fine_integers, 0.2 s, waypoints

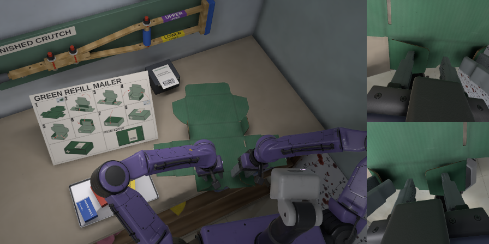R 368 -72 843, 2 28 -96, -7 -96 -28, 49. L 375 36 844, -2 -28 -96, -6 -96 28, 49. Base. Camera -110 333 2110, 50 -15 -85, -19 -98 7
36785,-7155,84320,-28539,1061,-97,4937,37514,3555,84403,28530,-959,-131,4868,0,0,0

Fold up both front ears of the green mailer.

37471,-8045,89642,-29171,1084,-83,5480,38376,4336,89732,29162,-980,-127,5409,3,0,-2
